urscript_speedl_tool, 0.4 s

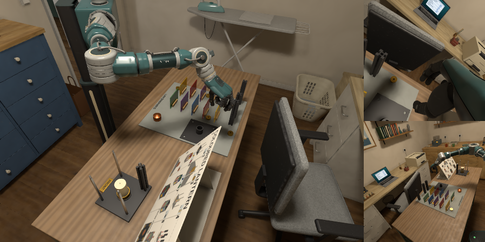R 166 561 669, 1 100 0, 91 -1 -41, 43, tips 15 18 125, 24 75 126, 6 76 125, -10 40 66, -21 39 59. Base. Camera 769, 1 70 71, 100 -2 0

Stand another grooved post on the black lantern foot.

speedl(in_tool([0.225, 0.096, 0.014, 0.01, -0.01, 0.01]), a=5)
rq_move(142)
set_thumb([0.000, 0.000, 0.000])
set_index([0.000, 0.000, 0.000])
set_middle([0.000, 0.000, 0.000])
set_ring([0.000, 0.000, 0.000])
set_little([0.000, 0.000, 0.000])
set_base([0.000, 0.000, 0.000])
